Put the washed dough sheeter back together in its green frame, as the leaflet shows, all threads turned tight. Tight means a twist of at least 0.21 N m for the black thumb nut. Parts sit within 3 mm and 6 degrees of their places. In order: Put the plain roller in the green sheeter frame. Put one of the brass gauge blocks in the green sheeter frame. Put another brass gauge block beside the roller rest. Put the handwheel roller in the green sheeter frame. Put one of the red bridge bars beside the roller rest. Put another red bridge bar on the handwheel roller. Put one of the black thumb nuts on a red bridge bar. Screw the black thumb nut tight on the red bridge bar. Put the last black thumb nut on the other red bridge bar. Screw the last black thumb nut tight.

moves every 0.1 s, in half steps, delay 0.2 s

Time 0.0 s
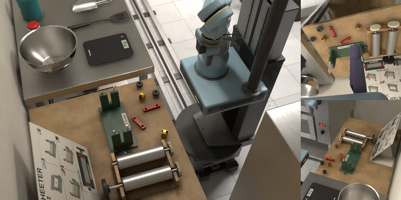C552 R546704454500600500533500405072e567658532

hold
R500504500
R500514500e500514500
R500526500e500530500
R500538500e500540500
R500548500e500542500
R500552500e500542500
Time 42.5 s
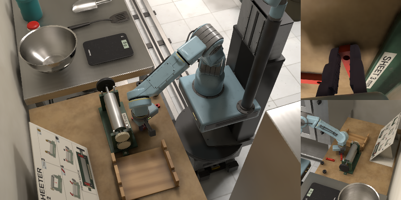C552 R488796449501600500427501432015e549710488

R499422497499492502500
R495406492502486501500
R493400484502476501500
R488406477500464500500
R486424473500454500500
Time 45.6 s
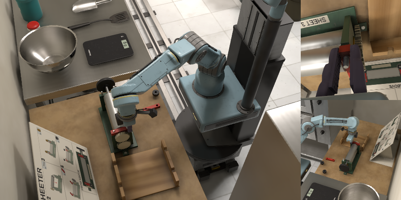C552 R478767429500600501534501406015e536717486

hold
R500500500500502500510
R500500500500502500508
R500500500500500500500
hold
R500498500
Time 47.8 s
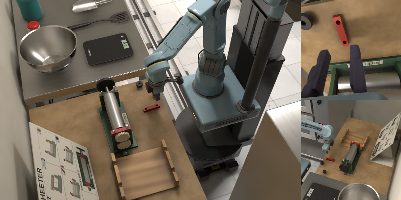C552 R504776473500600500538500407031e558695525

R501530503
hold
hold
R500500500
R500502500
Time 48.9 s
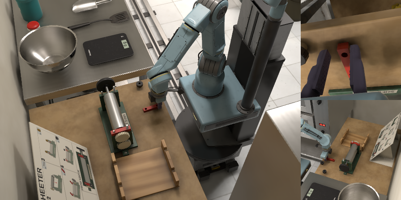C552 R505795476500600501539501408031e555696520

hold
R500500500500500500477
hold
hold
hold
hold
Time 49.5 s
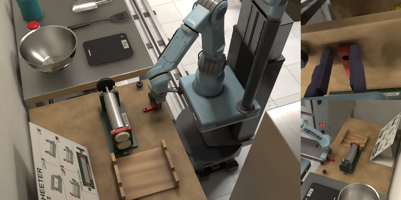C552 R505796477500600500538501408021e555696519

hold
hold
hold
R500474500
R498446499
R493422500
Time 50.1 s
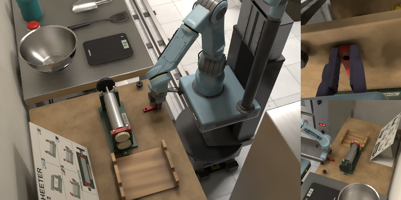C552 R505796477500600500538501408015e555696519

R484406500
R470402499500502500500
R455408497
R436420499501502498500
R419434499
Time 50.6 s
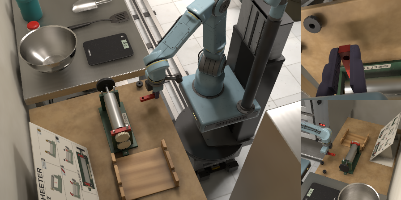C552 R502775476499600500538501407015e558694527

R406454498500504500500
R399466498e450522443
R396476499
R403486496500502500500
R421502500500504500500
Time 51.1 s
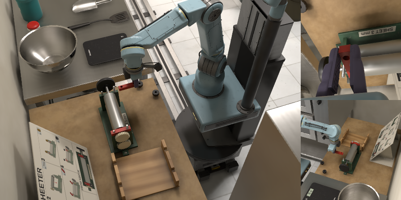C552 R479758476500600501536501407015e549698518

R449514500
R477510500
R491504499
hold
R500502500
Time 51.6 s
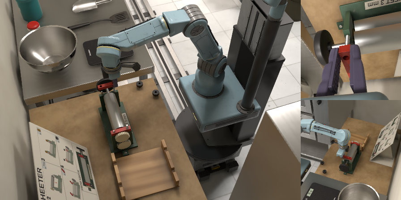C552 R462758476500600501534501406015e536704509

hold
R502508501500500504500
R500516500
R501518498
R500518500
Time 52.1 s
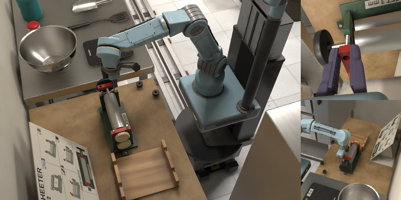C552 R461759476499600501534501406015e537704509

R502518501
R500518500
R500518500
R500518500
R500518500
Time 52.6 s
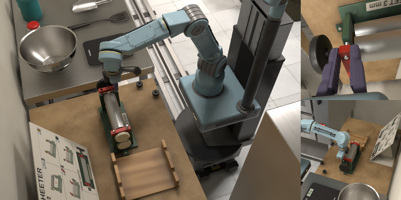C552 R462764476498600501534501406015e537704508

R500518500
hold
hold
R500502500500500500510
R500502500500500500508
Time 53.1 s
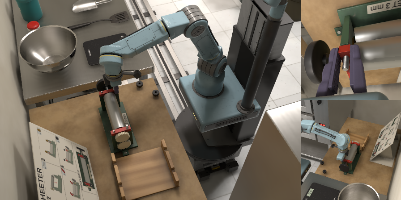C552 R462768476498600501534502406015e537704508

hold
hold
R500496500
R501478498
R504460500500494500500
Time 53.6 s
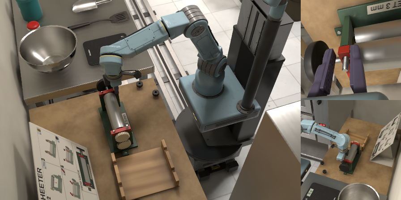C552 R462768476498600501534502406023e537704508

R517456519500466500500
R530464539500440500500
R538482550500426500500
R537504552501422498518
R538518553503420499500
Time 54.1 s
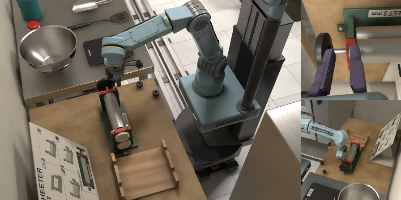C552 R465759480498600500556501417023e540701514

R538522553503422499500
R538528553501422498500
R538532553501420498500
R538538553501420498500
R538546553501422498500
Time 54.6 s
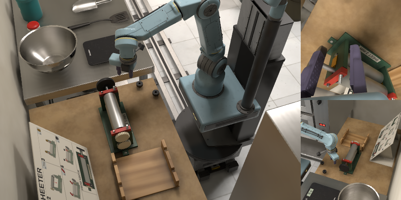C552 R476764495499600500597501478041e549696527

R536562549500426500500
R530572543500434500500
R520568528500456500500
R511554513500480500500
R504530505
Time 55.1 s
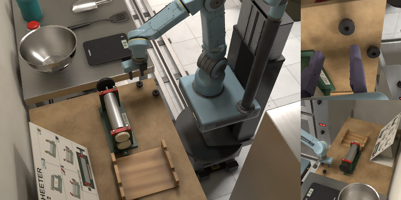C552 R486779508499600500588500547041e555694535

R499510502
R499500502500500500500
hold
hold
R499518497
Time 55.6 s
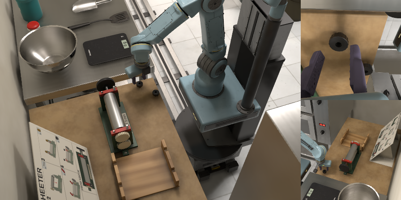C552 R487787510500600500583500555041e554694534

R496536495
R495536497
R497524498
R498512499
hold
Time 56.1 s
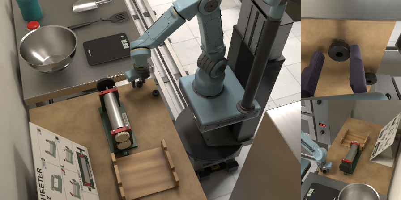C552 R487793510500600500583500555041e550695531

hold
R501500498500500500479
hold
R500500500
hold
hold
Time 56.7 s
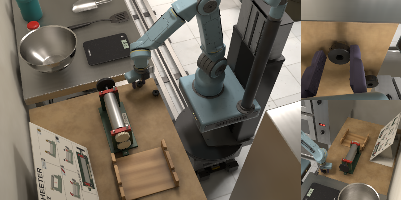C552 R486794509500600500583500555033e549695531

hold
hold
R500500500500500500490
hold
hold
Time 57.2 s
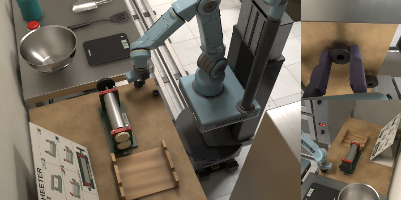C552 R486794509500600500583500555028e549695531

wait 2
R498472499
R498442496500498500500
R491418488500492500500
R481406477501484498500
R469408465501474498500
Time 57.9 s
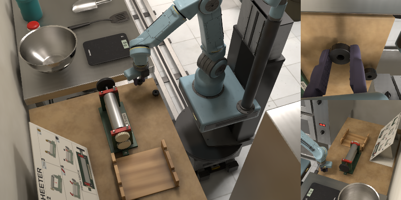C552 R486788509499600500583500556028e552695533

R459420455500468500500
R452438448500464500500
R453452446500462500500e462512459
R452464448500462500500
R453470446500462500500
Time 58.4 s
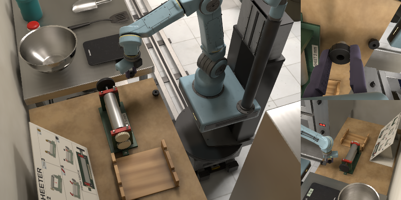C552 R477765499499600500566500575028e550695530

R452474448500462500500
R454476449500462500500
R462486459500470500500
R473496470500480500500
R488500486500490500500
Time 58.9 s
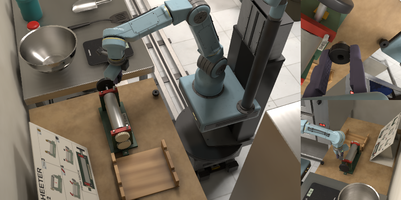C552 R464756485499600501535500594028e538700519

R496500495
hold
hold
R502508501
R502514501498500499500
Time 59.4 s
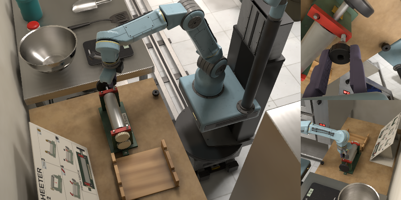C552 R460756481499600501526500597028e534703517

R500516500
R500518500
R500516500
R500514500
R500510500
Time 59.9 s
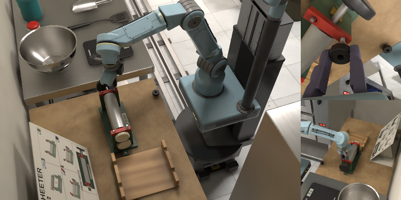C552 R460759481500600500526500597028e533703517

hold
hold
R504502498500540500500
R508502495500582500500
R509502493500598500500
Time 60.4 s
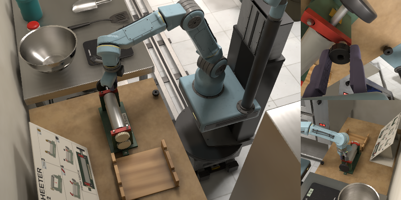C552 R460761481500600500526500597028e533703517

R507502492500602500500e516500481
R506502490500604500500
R503502490500602500500
R502502489500602500500
R499502490500604500500
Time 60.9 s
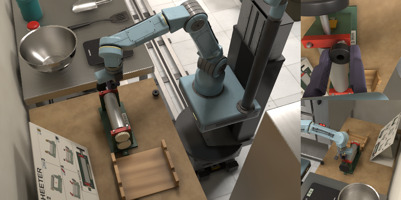C552 R463761478500600500595500531027e537703512

R497502489500606500500
R494502490500606500500e503512467
R493502491501606498500e503514464
R490502494501608498500e499514467
R489502496500612500500e499516467
